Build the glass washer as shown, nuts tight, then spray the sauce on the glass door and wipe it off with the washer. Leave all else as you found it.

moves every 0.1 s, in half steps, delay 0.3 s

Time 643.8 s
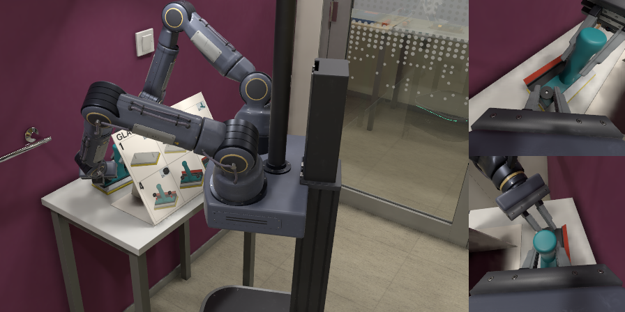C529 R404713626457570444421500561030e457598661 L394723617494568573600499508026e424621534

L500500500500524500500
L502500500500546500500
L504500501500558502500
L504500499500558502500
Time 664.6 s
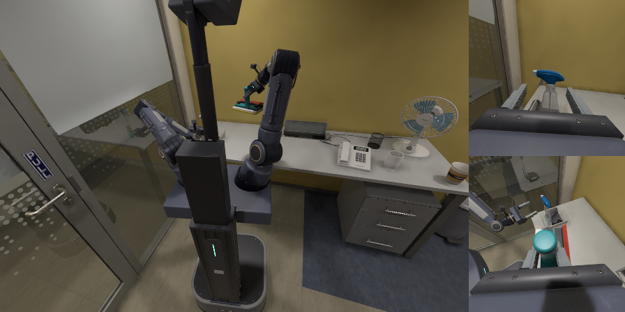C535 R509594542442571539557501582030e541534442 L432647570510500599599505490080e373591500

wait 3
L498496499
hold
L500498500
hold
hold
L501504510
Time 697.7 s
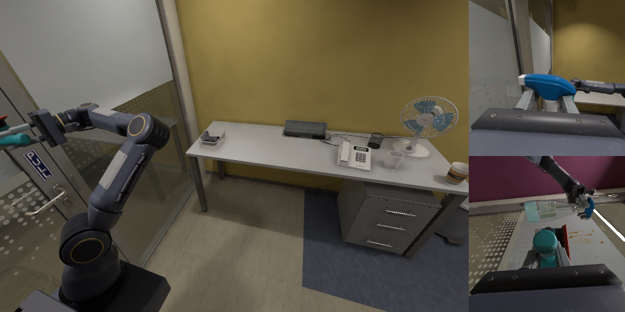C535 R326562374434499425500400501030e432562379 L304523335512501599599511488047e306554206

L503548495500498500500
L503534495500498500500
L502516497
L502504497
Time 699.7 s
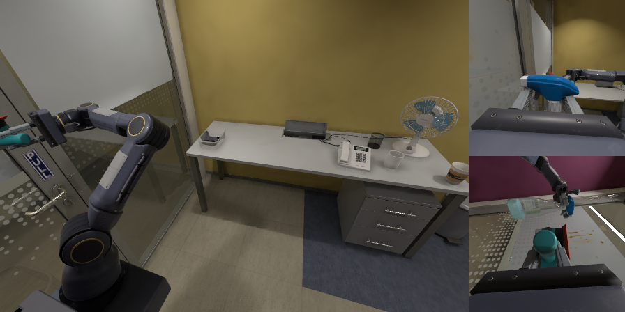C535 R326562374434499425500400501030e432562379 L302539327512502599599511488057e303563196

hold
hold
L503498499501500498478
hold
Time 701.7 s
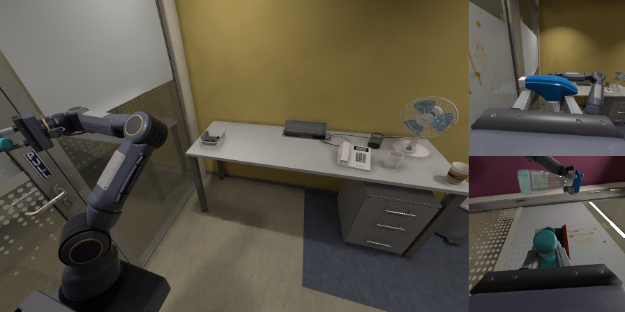C535 R318561366429497429501400503030e432560378 L304525295528501596596507471054e303575183

R432490426495516501500
R432490426496516502500
R433488427496516502500
R437488432496516502500e444486517 L503498499
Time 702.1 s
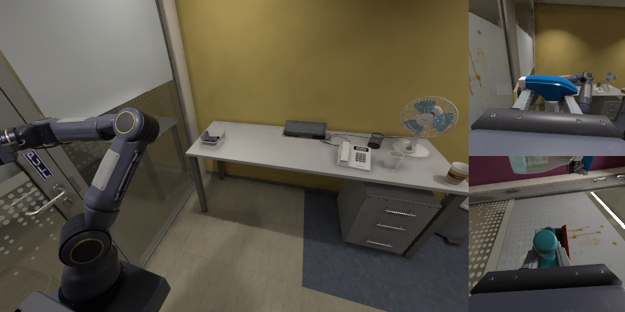C535 R303559351421495438501400506030e427556376 L305521287533501594594506467054e304576181

R443490435496514502500e440484512
R451492444496512502500e444474489
R463494456496510502500e456462464
R478494474499508502500
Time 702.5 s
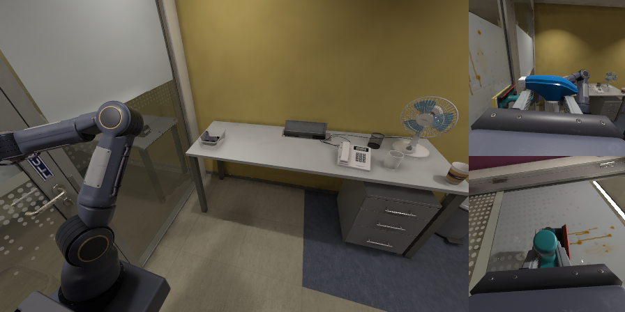C535 R288558336415493448503400509030e416551378 L305521287533500594594506467054e304576181

hold
R502496501499500502500
hold
hold
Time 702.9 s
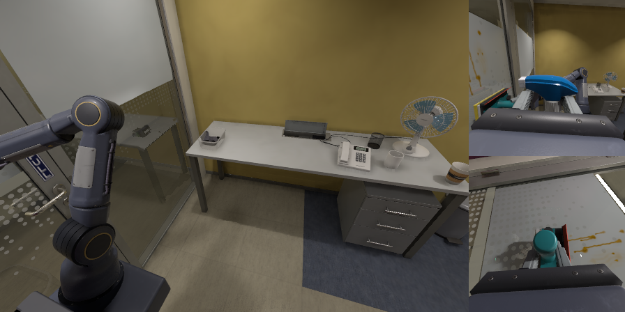C535 R281557328411493454503401510030e407545374 L305521287533500594594506467054e304576181

hold
hold
hold
L503498502
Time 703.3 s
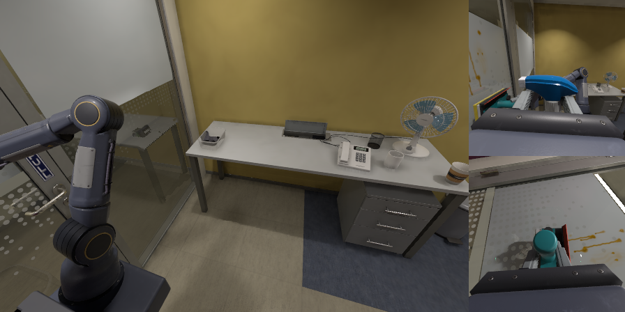C535 R281557328412492454503401511030e407545373 L305521287533500594594506467054e304576181

R504496500 L504498505
hold
hold
hold
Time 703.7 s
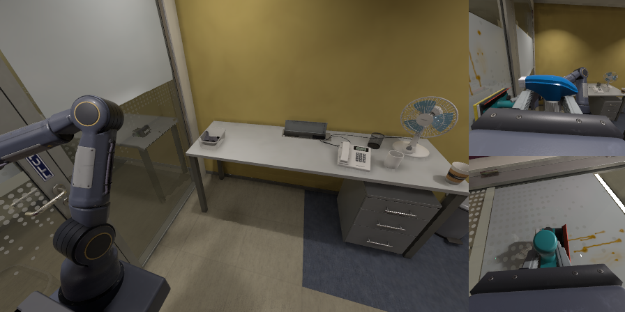C535 R281557328412492454503401511030e407545373 L305521287533500594594506467054e304576181

R495498501
R485498505
R476498509
R471496511501502503500
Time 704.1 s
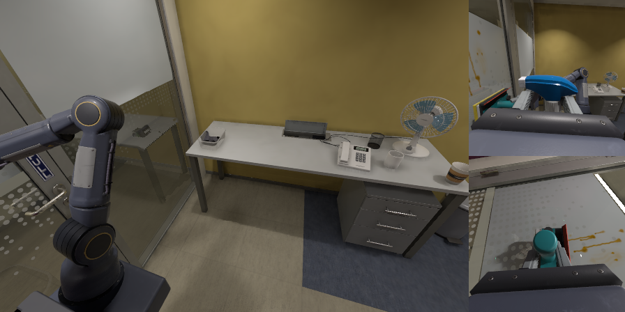C535 R281557328412492454503401511030e407545373 L305521288533500594594506467054e304576181

R472496509
R478496506
R483498509502502501500
R480498511e476482449
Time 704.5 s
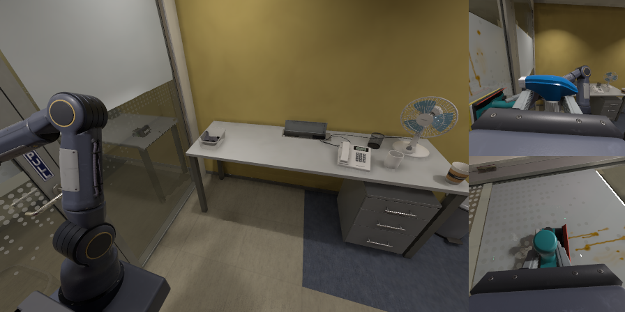C535 R275557330412492454504401511030e402539365 L305521288533500594594506467054e304576181

Re482486460
R480498511500504500500
hold
hold
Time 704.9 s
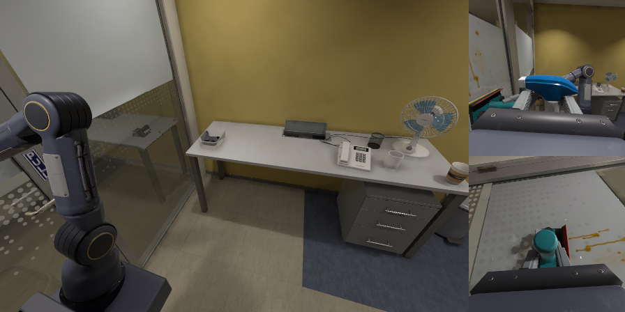C535 R274557330413491452504401510030e398535355 L306520287533500594594507467054e304576181

R490480510502504501500
R497460510503502502500
R499430511
R499408511501502503500
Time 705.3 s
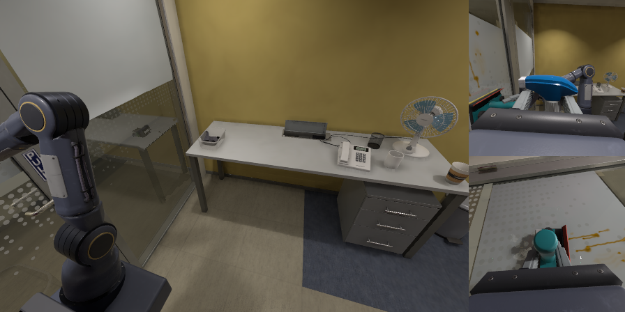C535 R274557330413491452504401510030e398535354 L306520287533500594594507467054e304576181

R496398507
R497396505
R497398505
R497394505
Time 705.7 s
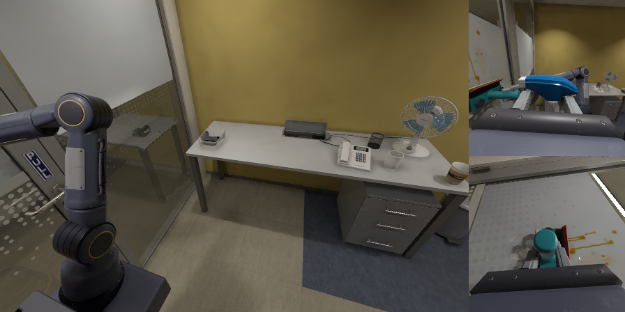C535 R274542330413493452504400508030e403541368 L305520288533501594594506467054e304576181

R497394505
R497396505499502502500
R497396505
R497398505
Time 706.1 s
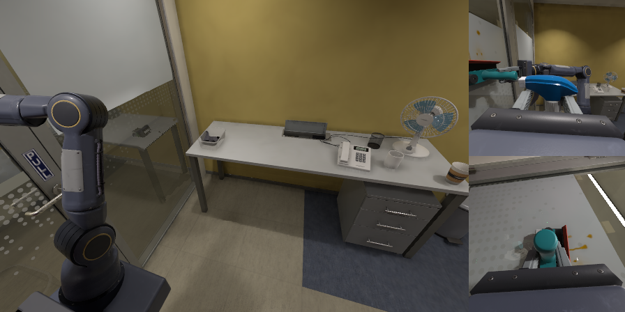C535 R274522330413493452504400508030e403539364 L305520288533500594594506467054e304576181

R497396505
R497398505499504502500
R497396505
R497400505
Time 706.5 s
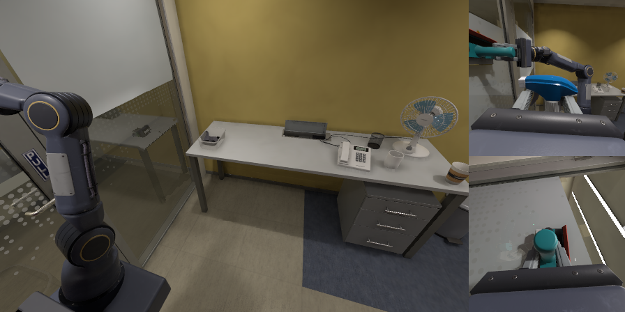C535 R274501330413493452504400508030e398536357 L305521288533500594594506467054e304576181

R498420503
R498444503
R499484506e489498487
R500524507
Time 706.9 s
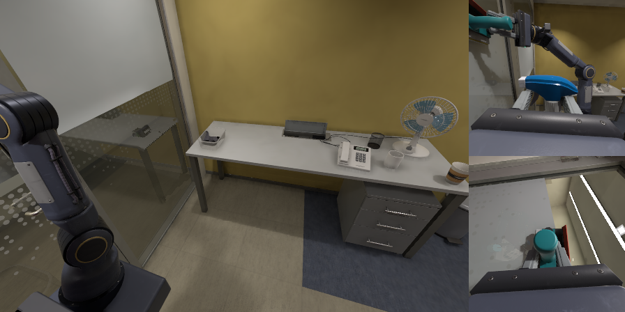C535 R274481330413493452504400507030e388532345 L305521287533500594594506467054e304576181

R500560509
R500582509
R499594506
R499598506
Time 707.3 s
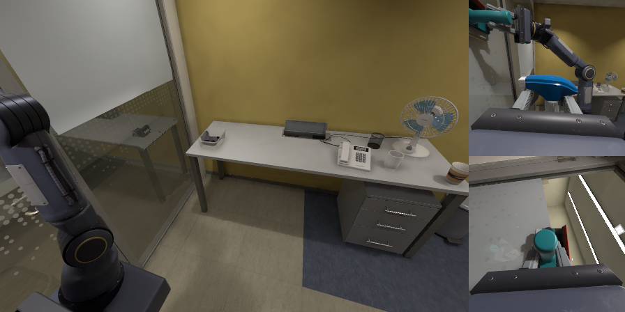C535 R274480330412492452504400508030e385532343 L305521287533500594594506467054e304576181

R499598506
R499596506
R498596503
R498598503
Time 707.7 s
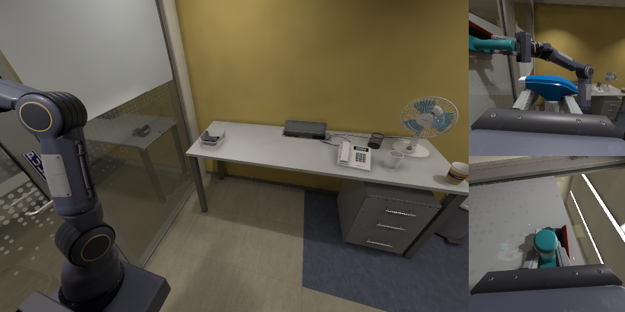C535 R274501330412492453504400509030e397535354 L305521287533500594594506467054e304576181

R497596505
R499594506499500502500e506514529
R499596506e502514529
R497594505e497510521
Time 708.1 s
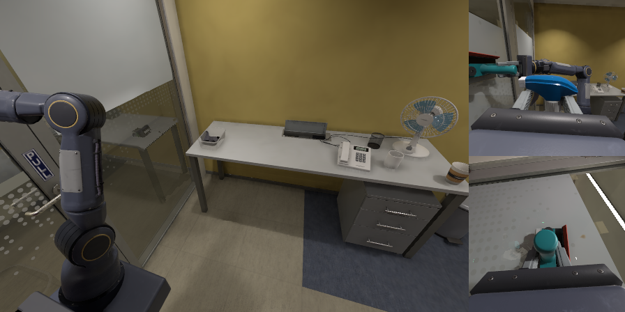C535 R274519330412492453504400508030e402539363 L305521288533500594594506467054e304576181

R497598505e492504509
R497596505
R497578505
R497554505
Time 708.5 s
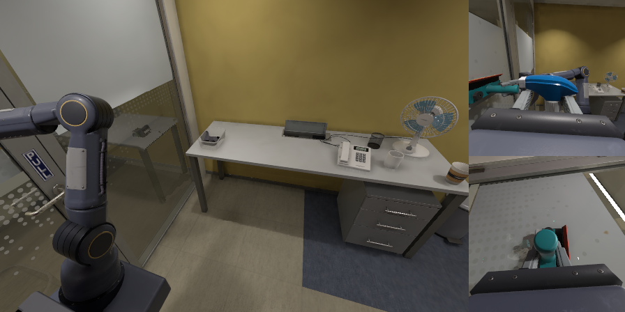C535 R274539330412492452505401509030e403541368 L305521288533501594594506467054e304576181

R497530505
hold
hold
hold
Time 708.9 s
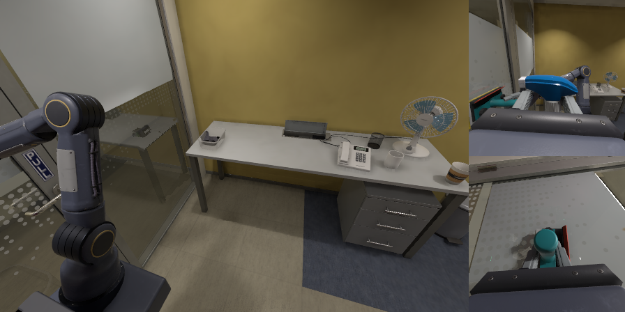C535 R275556331413492452504400509030e401539364 L305520288533500594594506467054e304576181

R497510505 L498490512500498500503
R497522505 L493478528
R497532505e475476435 L488464546499498502500
R498542503e466480439 L484454556501496503500
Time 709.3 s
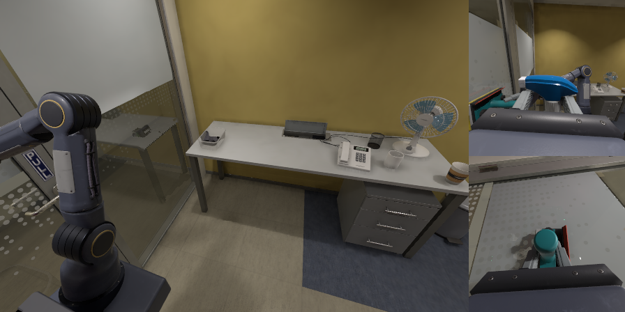C535 R275557331413492452505400509031e400538361 L305520288533500594594506467054e304576181

R497546505e459482439 L483452562501494503500
R498546503e455486442 L483450562501494503500
R498538503e462492458 L483450562501494503500
R498528503e472496472 L484450560501494503500
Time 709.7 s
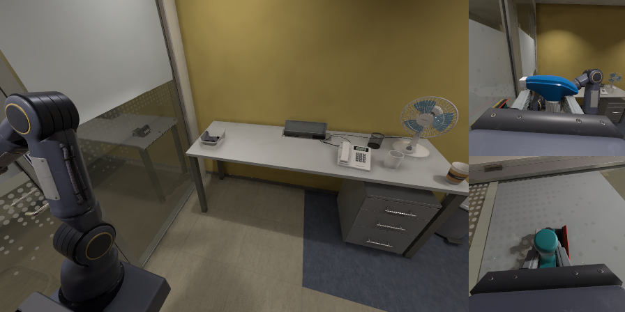C535 R275564331413492452505400509031e396534350 L302513298531501595595508469057e303569189

R498514503e484498484 L486450561501496503500
L485452558501496503500
L487460550501496503500
L492472534499496502500
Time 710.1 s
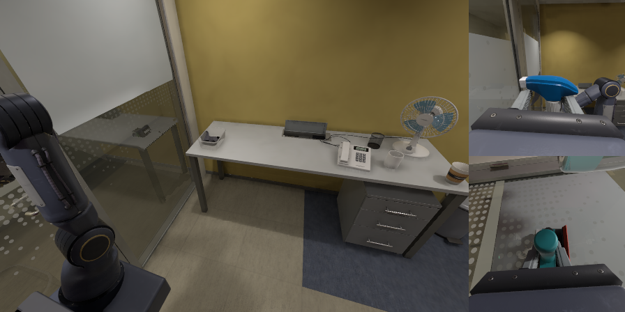C535 R275572331413492452505400509031e388532342 L298502311527502596596510473057e303559203

L495482518500496500500
hold
hold
L503500499500500500477
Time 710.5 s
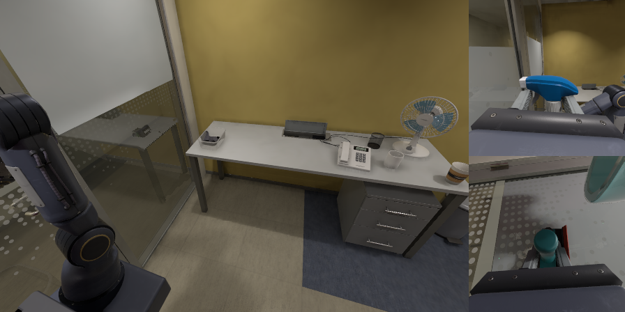C535 R275572331413492452505400509031e387532341 L295495320525503597596511474057e302553216

hold
L503498499
hold
hold
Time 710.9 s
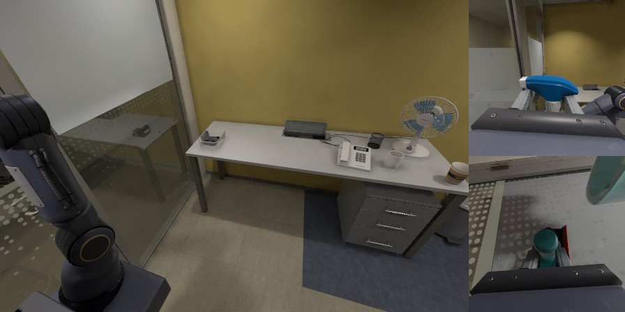C535 R275572331413492452505400509031e387532341 L295495320525503597596512475057e303552217

hold
hold
hold
hold
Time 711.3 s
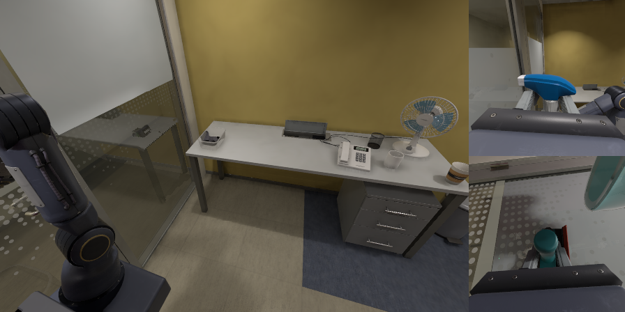C535 R275572331413492452505400509031e387532341 L295495320525503597596512475047e303552217

hold
L500498500
hold
hold
